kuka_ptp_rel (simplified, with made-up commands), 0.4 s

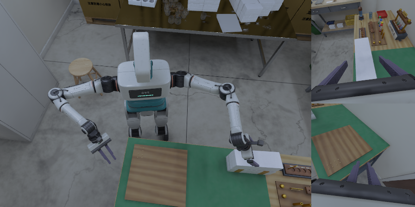R joints 112 77 -112 125 -97 47 16, 492 -241 173, 53 37 -76, 57 -82 0, 27. L joints 119 52 -117 67 -112 94 90, 559 597 275, 10 63 -77, 99 -16 0, 124. Torso joints 388. Base. Camera 816 -1 1359, -51 5 -86, 9 100 0

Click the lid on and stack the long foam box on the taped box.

END
